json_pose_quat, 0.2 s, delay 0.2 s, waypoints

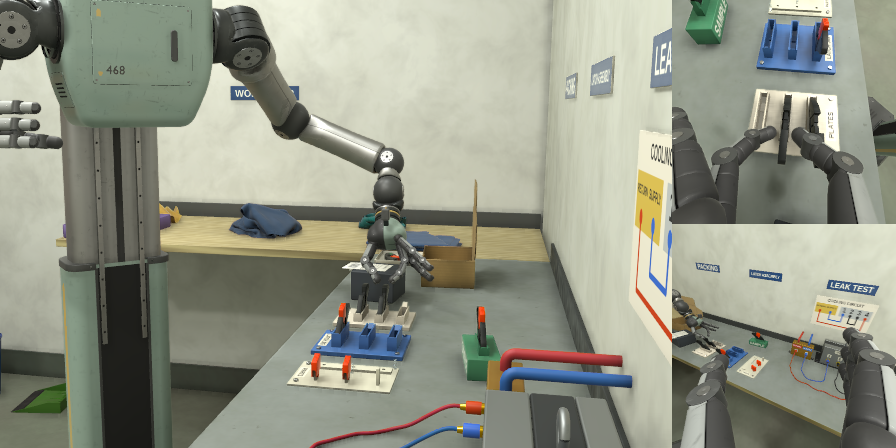R 455 -264 436, 42 91 -7, 89 -40 20, 126, tips 0 -75 145, 23 74 147, 0 74 147, -23 74 147. L 235 512 94, 51 -40 -76, -68 -73 -6, 17, tips 0 18 145, 23 -102 129, 0 -17 147, -23 -101 131. Base. Camera 1595 -495 477, -83 53 -15, 54 84 0
{"right": {"position": [0.455, -0.264, 0.436], "rotation": [0.306, -0.572, -0.456, -0.609], "gripper": 0.126, "thumb": [0.000, -0.075, 0.145], "index": [0.023, 0.074, 0.147], "middle": [0.000, 0.074, 0.147], "ring": [-0.023, 0.074, 0.147]}, "left": {"position": [0.235, 0.512, 0.094], "rotation": [0.099, 0.871, -0.351, 0.330], "gripper": 0.017, "thumb": [0.000, 0.018, 0.145], "index": [0.023, -0.102, 0.129], "middle": [0.000, -0.017, 0.147], "ring": [-0.023, -0.101, 0.131]}, "base": [0.000, 0.000, 0.000]}

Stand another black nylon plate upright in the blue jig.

{"right": {"position": [0.454, -0.264, 0.436]}, "left": {"position": [0.235, 0.512, 0.076], "rotation": [0.092, 0.870, -0.351, 0.334], "middle": [0.000, -0.016, 0.147], "ring": [-0.023, -0.103, 0.128]}}
